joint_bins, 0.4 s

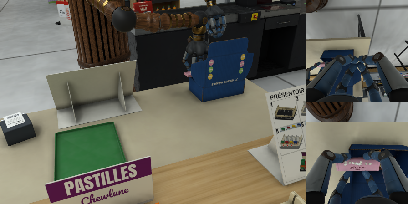R joints 11 71 -96 89 72 -84 60, 612 118 127, -1 -1 -100, 94 34 -1, 60, tips 0 -39 179, 40 -1 178, -2 40 178, -42 2 178. L joints 97 92 -110 133 67 -50 -29, 519 438 239, 41 -16 -90, -26 93 -28, 13, tips 0 20 177, 11 4 176, 0 -13 177, -12 3 176. Torso joints 440. Base. Camera 1477 -1027 735, -64 59 -49, 70 72 -5

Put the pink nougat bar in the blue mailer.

87 129 140 55 137 138 96 59 128 128 128 128 128 128 128 128 128 128 128 128 128 128 128 129 128 128 128 0 128 107 114 98 127 103 128 159 103 158 128 103 127 128 128 128
